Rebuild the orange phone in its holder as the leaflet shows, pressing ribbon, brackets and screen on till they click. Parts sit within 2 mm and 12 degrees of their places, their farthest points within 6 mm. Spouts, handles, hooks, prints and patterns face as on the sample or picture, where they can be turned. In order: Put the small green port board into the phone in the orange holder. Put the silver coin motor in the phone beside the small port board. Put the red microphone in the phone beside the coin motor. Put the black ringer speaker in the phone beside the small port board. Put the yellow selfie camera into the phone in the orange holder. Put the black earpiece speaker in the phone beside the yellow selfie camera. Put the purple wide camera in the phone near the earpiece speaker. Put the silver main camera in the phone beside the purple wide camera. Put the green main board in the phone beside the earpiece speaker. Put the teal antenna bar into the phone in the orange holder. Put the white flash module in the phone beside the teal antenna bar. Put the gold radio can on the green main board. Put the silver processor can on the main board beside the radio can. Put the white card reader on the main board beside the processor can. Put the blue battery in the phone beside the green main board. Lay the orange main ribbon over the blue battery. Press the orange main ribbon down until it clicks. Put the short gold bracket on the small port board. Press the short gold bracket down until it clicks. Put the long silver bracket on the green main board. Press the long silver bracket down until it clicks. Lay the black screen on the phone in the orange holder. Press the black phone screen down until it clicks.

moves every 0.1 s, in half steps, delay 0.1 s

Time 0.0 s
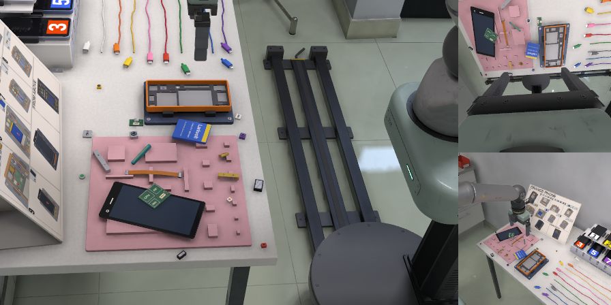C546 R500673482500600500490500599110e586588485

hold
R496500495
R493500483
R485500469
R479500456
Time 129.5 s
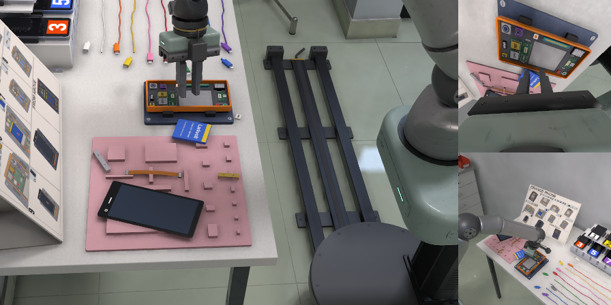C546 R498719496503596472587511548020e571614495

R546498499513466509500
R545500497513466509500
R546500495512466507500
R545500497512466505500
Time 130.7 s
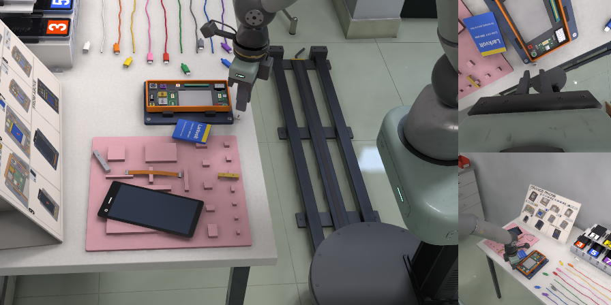C546 R525723494500600499530501595020e591602489

R500500500500500500500
hold
hold
R500508500500502500500
R501514502
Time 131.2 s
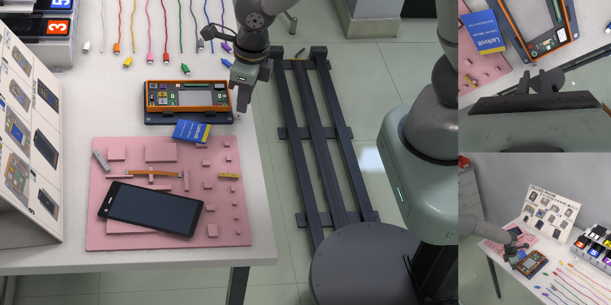C546 R525723494500600500529500596020e591603489

R500516500
R500516500
R500516500
R500514500
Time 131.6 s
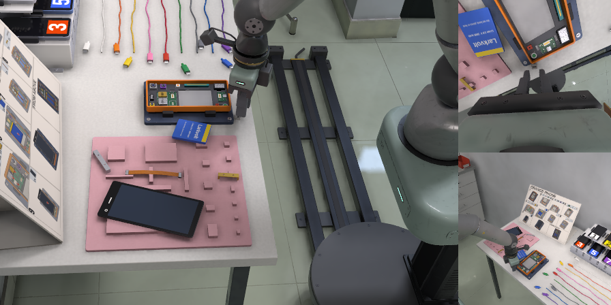C546 R525726494500600500529500596020e588604489

R500514500
R500516500
R500512500
R498508501
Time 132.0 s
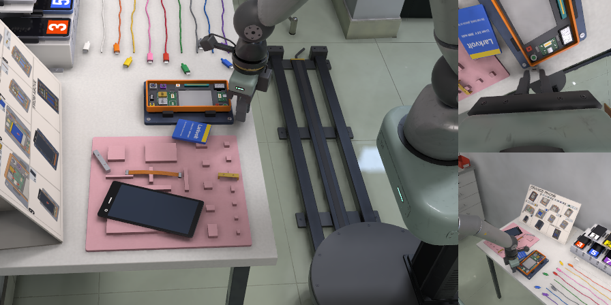C546 R525730494500600500529500596020e586605489

R498506501
R500506500
hold
hold
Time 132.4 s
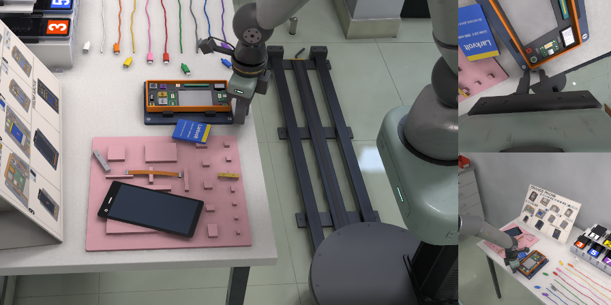C546 R525731494500600500529500596020e585605489

R500500500500500500492
hold
hold
R500500500500500500497
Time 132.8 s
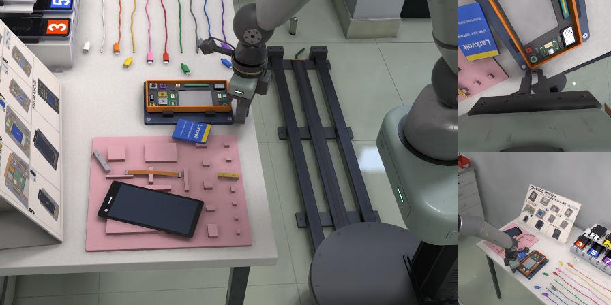C546 R525732494500600500529500596012e585605489

hold
R500500500500500500496
R500500500500500500508
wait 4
R500488500
R499472498
R493456492
R484448482
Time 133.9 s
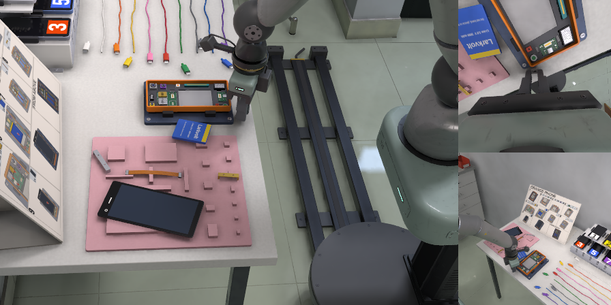C546 R525729494500600500529500596013e587604489

R468458455
R450476431
R441492420
R441498420
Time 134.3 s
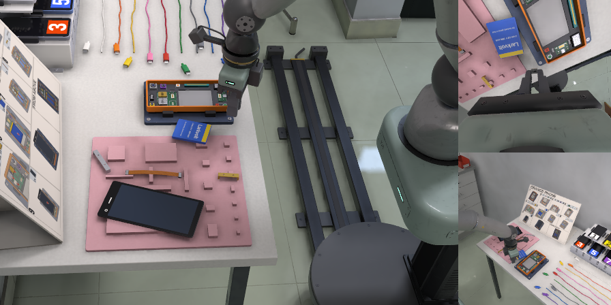C546 R518720485500600500529500596013e588604486

R442506423
R448516430
R461538447
R475554466
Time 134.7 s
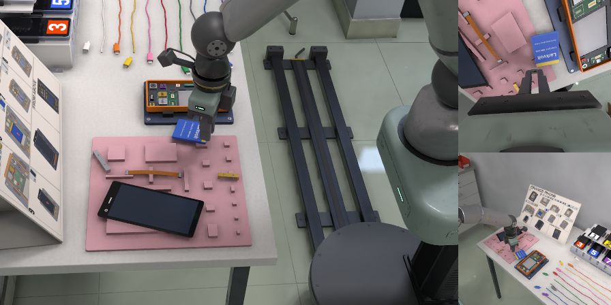C546 R505721468500600500529500596013e577610480

R487542485
R497520497
R501506502
R500506500500498500500
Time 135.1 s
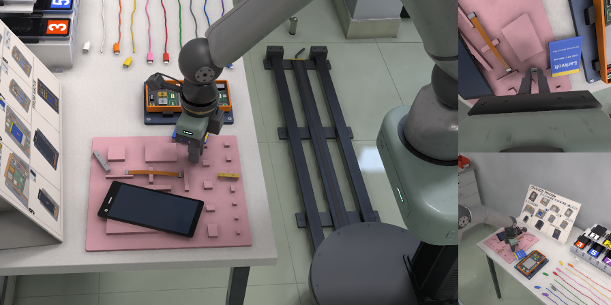C546 R502730463500600500529500596013e571614477

R500504500
hold
hold
R500500500500500500510
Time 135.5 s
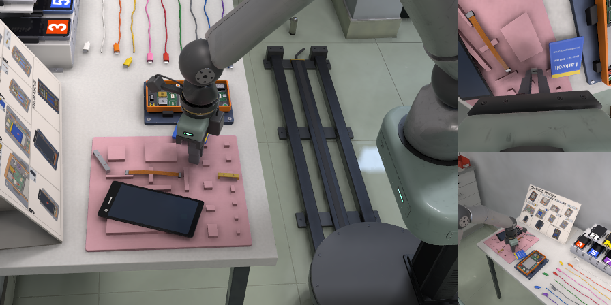C546 R502730463500600500529500596013e571615477

R500500500500500500506
hold
hold
hold
hold
